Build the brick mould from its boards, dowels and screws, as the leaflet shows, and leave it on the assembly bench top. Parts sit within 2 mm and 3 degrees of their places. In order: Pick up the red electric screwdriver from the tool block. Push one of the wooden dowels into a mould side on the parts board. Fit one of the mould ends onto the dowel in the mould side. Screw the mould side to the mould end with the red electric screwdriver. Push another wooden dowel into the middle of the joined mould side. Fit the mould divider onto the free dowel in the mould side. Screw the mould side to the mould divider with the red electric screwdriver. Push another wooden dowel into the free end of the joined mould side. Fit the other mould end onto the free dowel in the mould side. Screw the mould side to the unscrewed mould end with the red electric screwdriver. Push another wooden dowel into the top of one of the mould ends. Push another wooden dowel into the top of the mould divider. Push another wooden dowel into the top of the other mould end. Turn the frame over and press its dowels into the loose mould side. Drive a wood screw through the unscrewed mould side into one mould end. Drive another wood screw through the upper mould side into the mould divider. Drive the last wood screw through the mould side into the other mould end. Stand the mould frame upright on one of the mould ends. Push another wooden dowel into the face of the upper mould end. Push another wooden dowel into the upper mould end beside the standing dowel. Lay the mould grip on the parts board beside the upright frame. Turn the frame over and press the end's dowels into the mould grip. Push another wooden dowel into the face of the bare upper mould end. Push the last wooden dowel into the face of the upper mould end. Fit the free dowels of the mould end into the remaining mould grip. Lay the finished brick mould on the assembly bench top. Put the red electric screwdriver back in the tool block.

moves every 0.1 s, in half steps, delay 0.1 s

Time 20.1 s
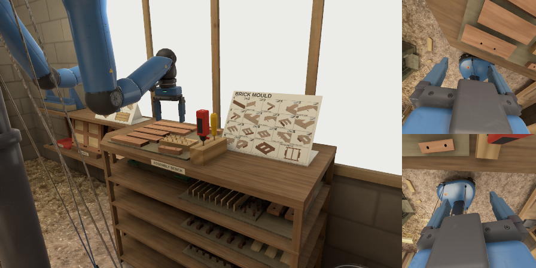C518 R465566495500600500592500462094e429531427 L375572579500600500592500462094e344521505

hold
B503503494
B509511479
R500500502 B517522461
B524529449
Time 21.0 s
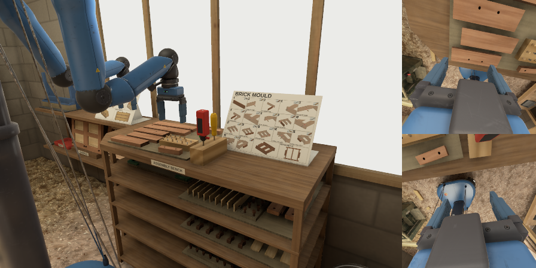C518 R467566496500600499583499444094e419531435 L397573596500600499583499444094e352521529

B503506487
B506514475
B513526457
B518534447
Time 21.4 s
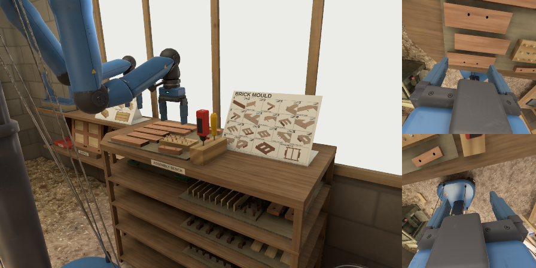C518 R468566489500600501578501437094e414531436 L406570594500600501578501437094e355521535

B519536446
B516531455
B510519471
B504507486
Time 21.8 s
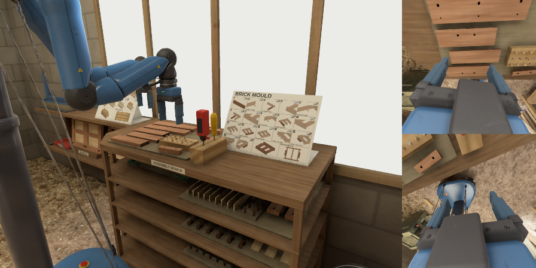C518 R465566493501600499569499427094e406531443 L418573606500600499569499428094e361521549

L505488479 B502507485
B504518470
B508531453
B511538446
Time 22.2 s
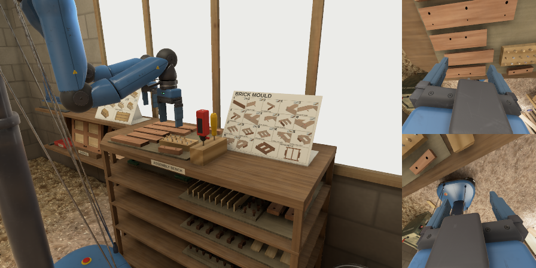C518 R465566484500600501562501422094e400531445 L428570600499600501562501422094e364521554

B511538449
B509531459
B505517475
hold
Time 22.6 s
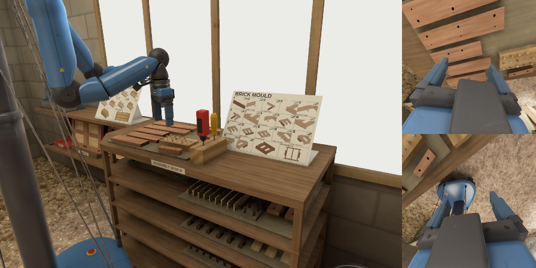C518 R459565488501600499552499415094e391531452 L437573608500600499552499415094e369521565

hold
hold
hold
hold
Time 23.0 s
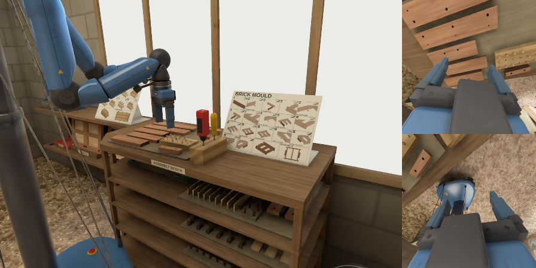C518 R461566483500600501552501414094e391531451 L438571603500600501552501414094e370521564

hold
hold
hold
hold
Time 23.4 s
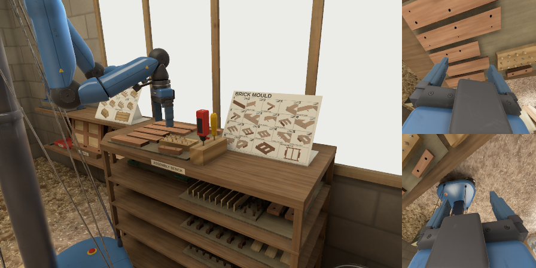C518 R460566486500600500552500415094e391531452 L437572606500600500552500415094e369521564

hold
R513498517494516490474
R526494539488534481500
R536492551487544475500
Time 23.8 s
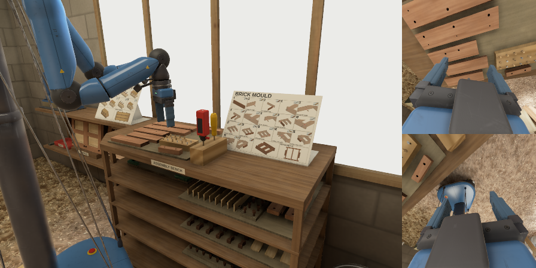C518 R463565488507600495541493409090e393530452 L438572604500600500552500415094e369521564

R542492552488548471500
R542492550491548467500
R542492550494548464500
R542490550496548462500
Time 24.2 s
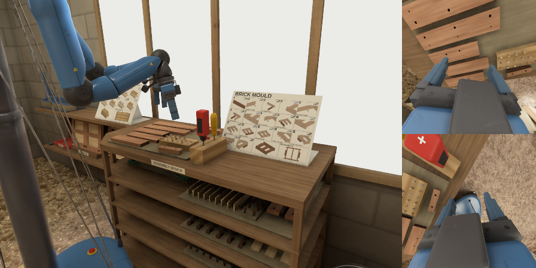C518 R472564500527595482502480402068e399530459 L438572605500600500552500415094e369521564

R542488552498548463500
R541490554500546461500
R541490554503544458500
R540490552505540456500
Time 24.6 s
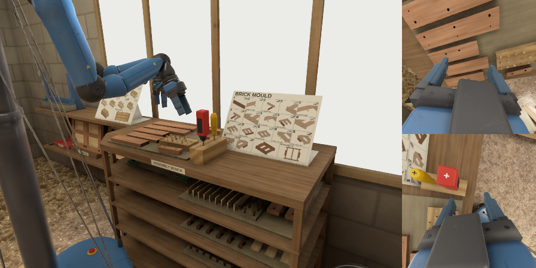C518 R482562512545584468462486409068e405527469 L438572605500600500552500415094e369521564

R541494546505536458500
R540510523504526470500
R536524502504514482500
R522518493504506493500
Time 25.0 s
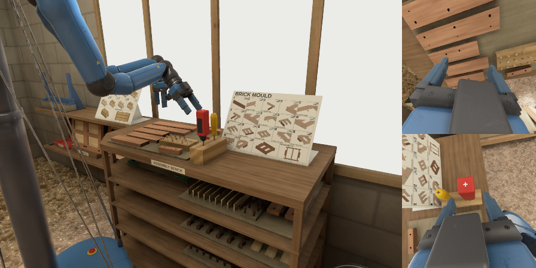C518 R490564518556573460443499418068e410525477 L438572605500600500552500415094e369521564

R507506497
hold
hold
hold
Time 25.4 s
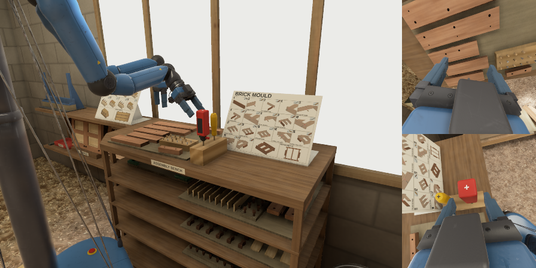C518 R491564517556573461442501418068e410524477 L438572605500600500552500415094e369521564

hold
hold
hold
hold
hold
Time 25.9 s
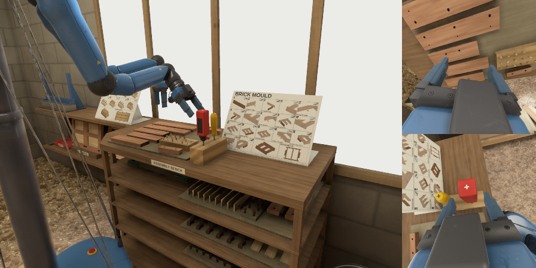C518 R491564517556573461442501418068e410524477 L438572605500600500552500415094e369521564

R498498502
hold
hold
hold
R512516492498500500500
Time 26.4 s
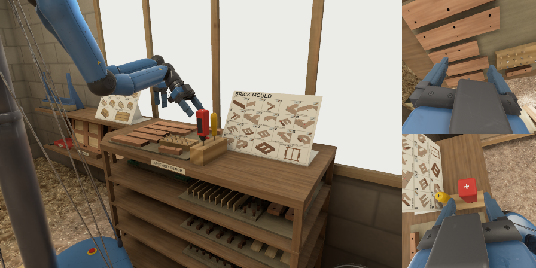C518 R491564518556573461442501418068e410524477 L438572605500600500552500415094e369521564

R524534485
R529540482
R529538480
R529538480
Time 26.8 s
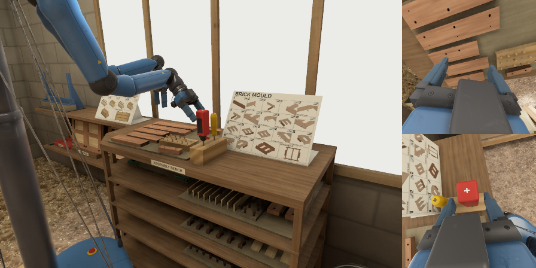C518 R496571515556572460442500418068e412524477 L438572605500600500552500415094e369521564

R527534479
R515520487
hold
hold
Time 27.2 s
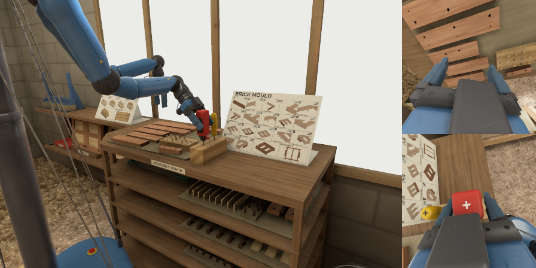C518 R501577511556573460442500418068e414524476 L438572605500600500552500415094e369521564

R498498502500500500460
R498500500500500500460
R500500500500500500460
R500500500500500500460
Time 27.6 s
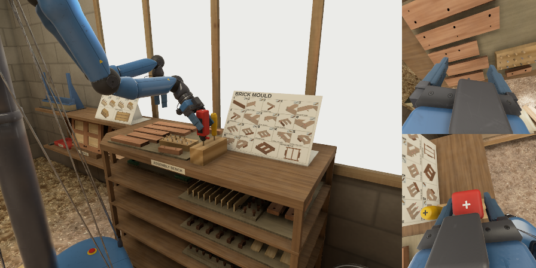C518 R500577511556573460442500418058e414524476 L438572605500600500552500415094e369521564

R500498500500500500460
R500498500500500500490
R500498500500500500490
R500498500500500498490
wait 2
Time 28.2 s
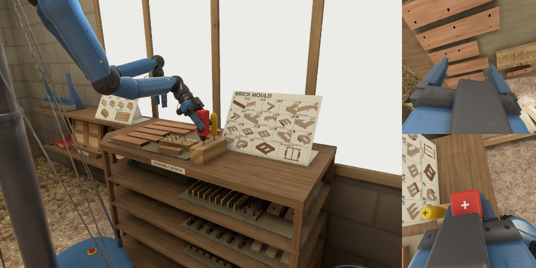C518 R500577511556572460442500418046e414524476 L438572605500600500552500415094e369521564

R500498500500500500500
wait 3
R500476500 L515510477501506494460
R500452500 L533520450501512488460
R500440500 L548526429501518484460
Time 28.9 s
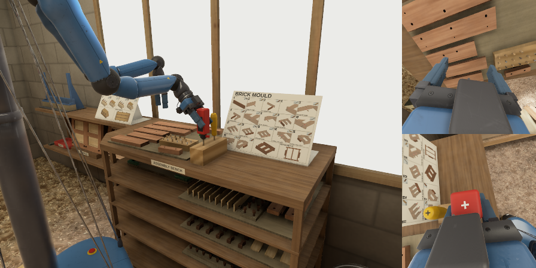C518 R501572511556573460442500418046e413524476 L441574600504600500548498412094e369522562

R500436498 L554530420504520482500
R503426497500498498500 L558534414504522480460
R514420493500494500500 L560534413505522479460
R546436477500478502500 L560534413505522479463
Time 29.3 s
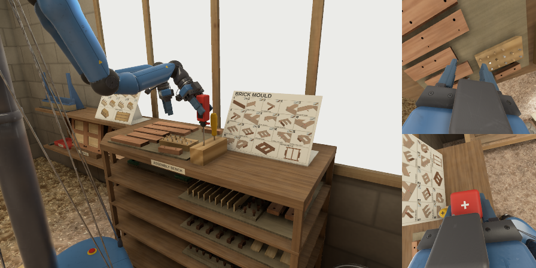C518 R502557511557573462444500417046e413524475 L454581581518598502533496406041e368523555

R581458458500462502500 L560532415505522479500
R599472448500456500500 L562532413507522479500
R599474448500456498500 L562532413509520479500
R587476456499460496500 L559532417509520479500
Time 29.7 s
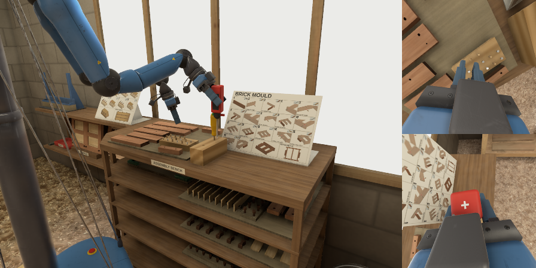C518 R522550501565573481472500404046e418524469 L468589563533594503517497401019e370523549

R569480464499466496500 L551532425506518481500
R537486481498480498500 L533540452505512489500
R509492496 L515544477503506495500
L504530493501502496500
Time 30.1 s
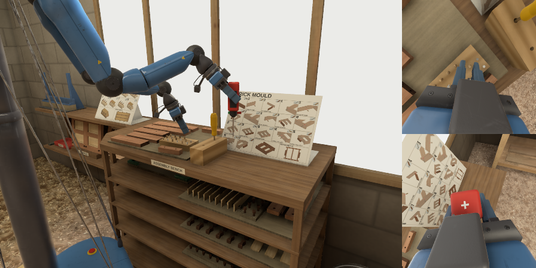C518 R531547496569572491488499401046e421524466 L476598551541591503507500400019e375521545

hold
R498498500
hold
hold
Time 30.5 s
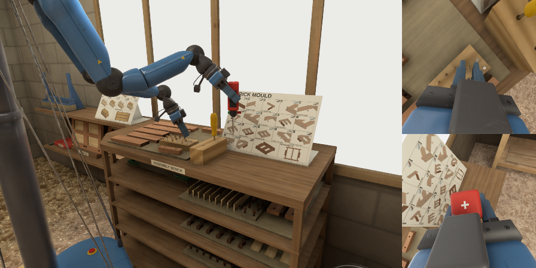C518 R531547496569572491487499401046e421524466 L476599551542591503507500400019e375521545

hold
hold
hold
hold
hold
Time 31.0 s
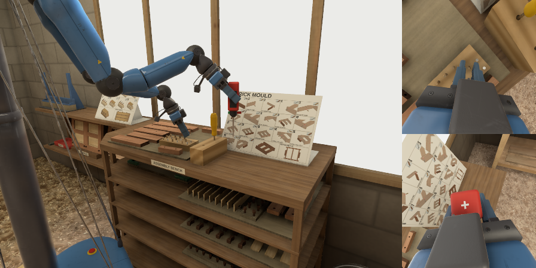C518 R531547496569572491487499401046e421524466 L476599551542591503507500400019e375521545

hold
R498496502 L498498502
hold
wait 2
R498498500 L498510498
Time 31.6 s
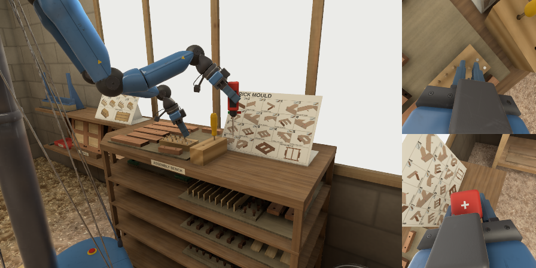C518 R531547496569572491487499401046e421524466 L476599551542591503507500400019e375521545

L499522494
L499524494500502500500
L498520498
L498512500
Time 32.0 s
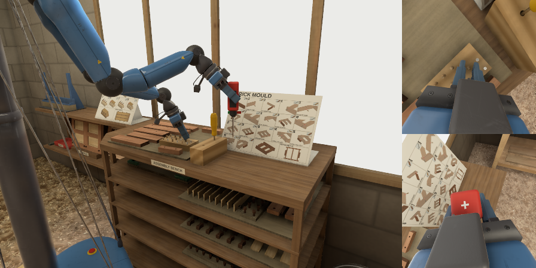C518 R531547496569572491487499401046e421524466 L476603550542591503506500400019e377520545

hold
hold
L498498500500500500481
hold
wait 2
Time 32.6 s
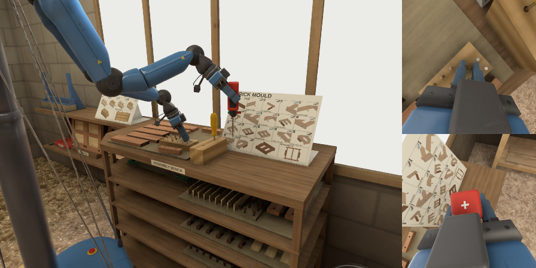C518 R531547496569572491487499401046e421524466 L476605550542591503506500400019e377520545

hold
hold
hold
hold
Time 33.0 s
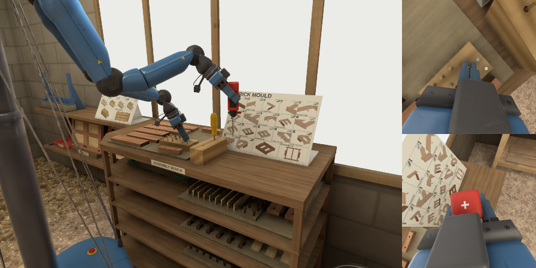C518 R531547496569572491487499401046e421524466 L476605550542591503506500400006e377520545

hold
hold
hold
hold
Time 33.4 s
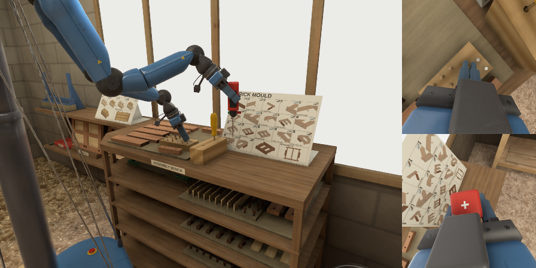C518 R531547496569572491487499401046e421524466 L476605550542591503506500400006e377520545

hold
hold
hold
hold
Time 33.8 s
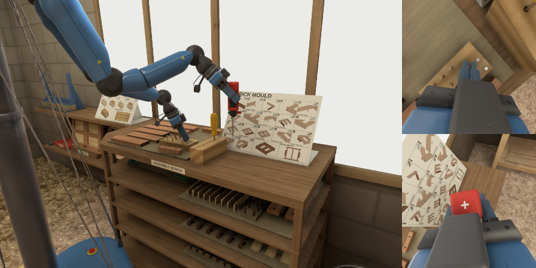C518 R531547496569572491487499401046e421524466 L476605550542591502506500400006e377520545

R498470500 L500482500
R498440500 L500464502
R500416502 L492454508500498500500
R500408500 L481454520500494500500
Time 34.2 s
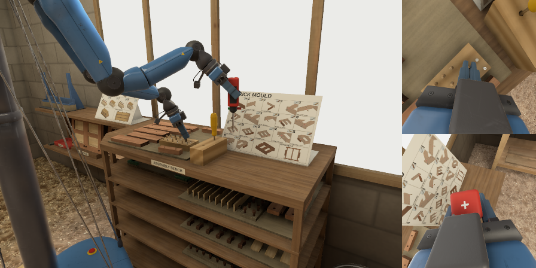C518 R531539496569572491487499401046e424522468 L476599551542591503506500400006e374521545

R498414500 L467466550500488500500
R498430502 L449480575500482502500
R500460502 L440486589500480502500
L437488593500478502500
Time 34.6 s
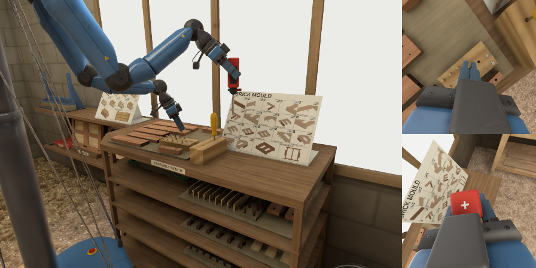C518 R531522496569572491488499401046e429520470 L467593563541591506516500401006e364525548

R498498500 L436494595500478502500
L438498595500480502500
L440502595502480502500
L440504595502480500500
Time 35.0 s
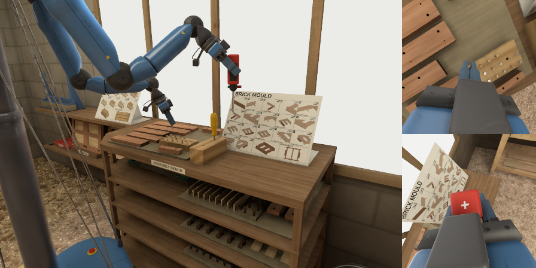C518 R531522496569572491487499401046e428520470 L453592584539591512532499405006e355528551

L440508597502480500500
L440508597502480500500
L440508595500480500500
L440506595500480500500
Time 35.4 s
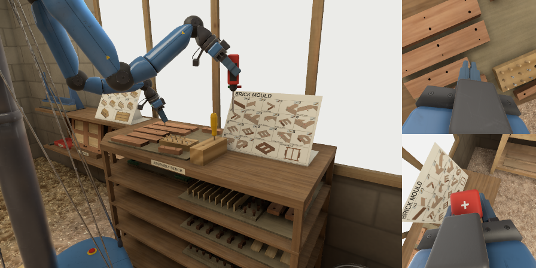C518 R531522496569572491487499401046e428520470 L440593605536592518545500411006e351528554

L440506597502482500500
L440506595502482500500
L440506595502480498500
L442506596502480498500
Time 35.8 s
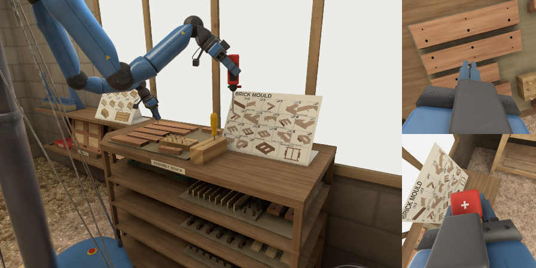C518 R531522496569572491487499401046e428520470 L427595626534591523558499418006e350528559

L446508587502482500500
L456514572502486500500
L472528545502492498500
L488538518500496500500
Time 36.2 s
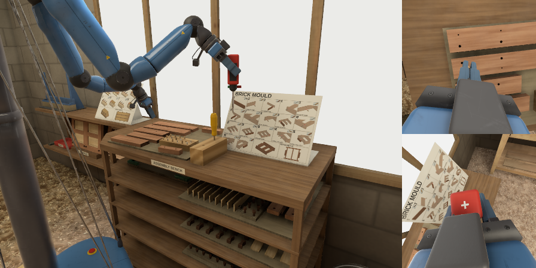C518 R531522496569572491487499401046e428520470 L416598644531591528567500426006e351526566

L497526503
hold
hold
R498496500
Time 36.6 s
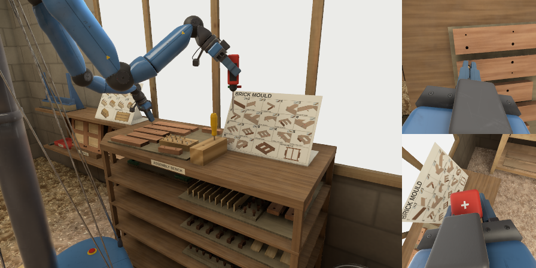C518 R531522496569572491487499401046e428520470 L415603645531591528568500426006e352525567

hold
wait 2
L500500498
L500502498
L502504498
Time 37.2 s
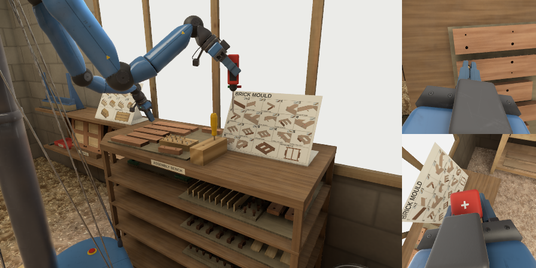C518 R531522496569572491487499401046e429520470 L416603645531591528568500426006e352525567

L502504500
L500506500
L500508500
L500510500
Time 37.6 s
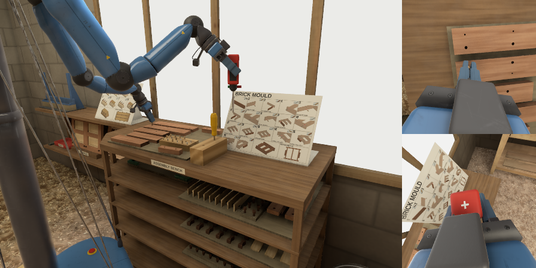C518 R531522496569572491487499401046e429520470 L416604645531591528568500426006e353525568

L498510500
L498508500
L498508500
hold
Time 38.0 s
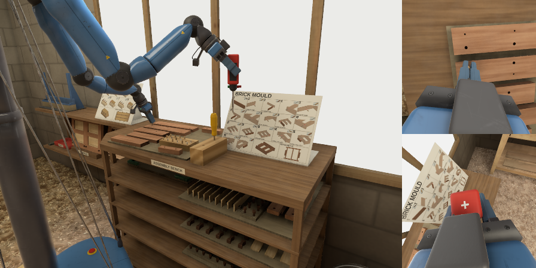C518 R531522496569572491487499401046e428520470 L416605645531591529568500426006e353525568

hold
L498504500
L498502500500500500510
L498500500
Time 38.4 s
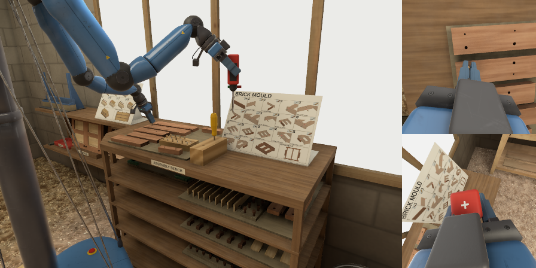C518 R531522496569572491487499401046e428520470 L416605645531591529568500426006e353525568

hold
hold
L500496500
L503482503
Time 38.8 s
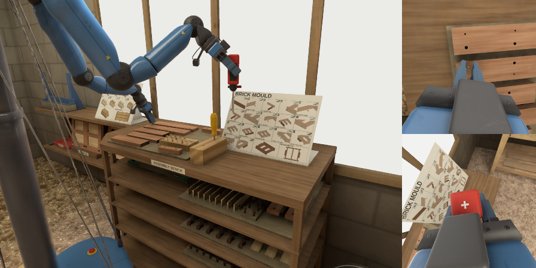C518 R531522496569572491487499401046e429520470 L416605645531591528568500426016e353525568

L505470507
L503478505
hold
hold
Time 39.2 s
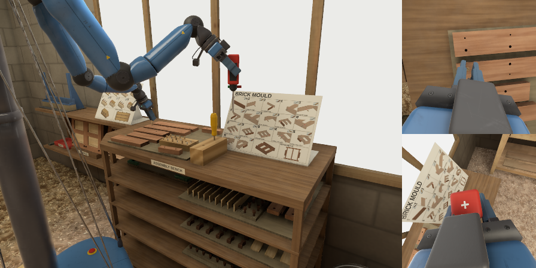C518 R531522496569572491487499401046e429520470 L417601646531591528568500426016e353525568

L500500500500500500484
hold
hold
hold
hold
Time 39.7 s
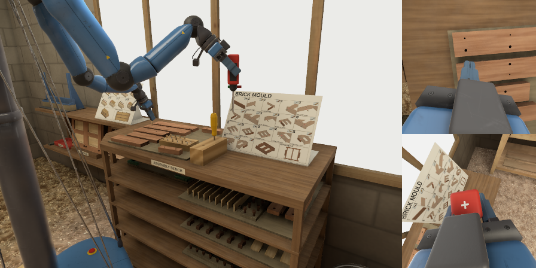C518 R531522496569572491487499401046e429520470 L417601646531591528568500426000e353525568

hold
L498500500
L498512500
L498526500
L498530500
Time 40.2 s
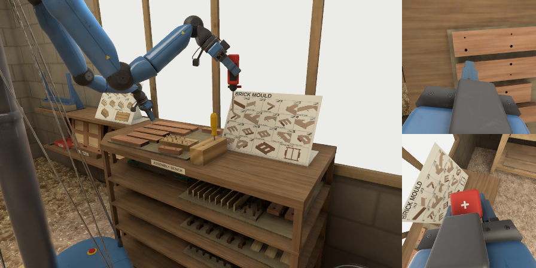C518 R531522496569572491487499401046e429520470 L417603646531591529568500426000e353525569

L498536498
L498534498
R503500507500500500500
hold
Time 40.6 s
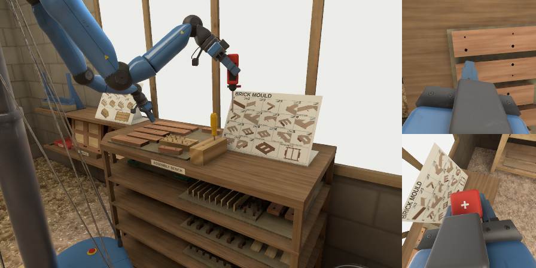C518 R530522495569572491487500401046e428520470 L417604646532590530568500426000e354524569

hold
hold
hold
L498504498
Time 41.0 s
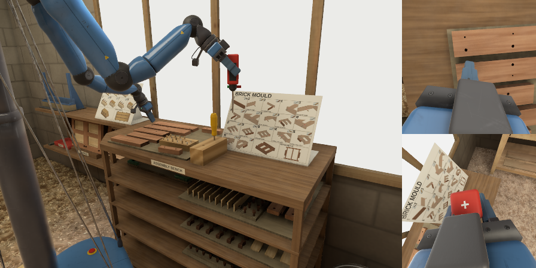C518 R531522495569572491487500401046e428520470 L417604646532590530568500426000e354524569

L499480496494496499540
L501470488482476490540
L498474473467458483540
L494484460460448479540
